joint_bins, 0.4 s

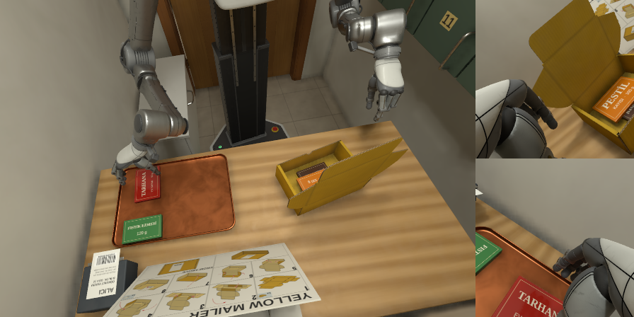R joints -16 28 -9 111 -14 -99 109, 347 -522 77, 9 -4 -100, -14 -99 3, 98, tips 9 -6 134, 25 108 135, 7 108 135, -11 109 131. L joints -13 25 -20 136 9 -66 14, 452 241 186, 19 -6 -98, -94 28 -20, 27, tips 14 -21 134, 16 -81 136, 6 -46 80, -11 -44 71. Torso joints 869. Base. Camera 807 -281 751, -52 11 -85, 32 94 -7

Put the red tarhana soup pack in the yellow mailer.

127 125 126 115 126 141 132 255 127 125 128 128 131 128 128 132 128 128 132 127 128 128 128 128 128 128 128 66 128 128 128 128 128 128 128 128 128 128 128 128 128 128 128 128
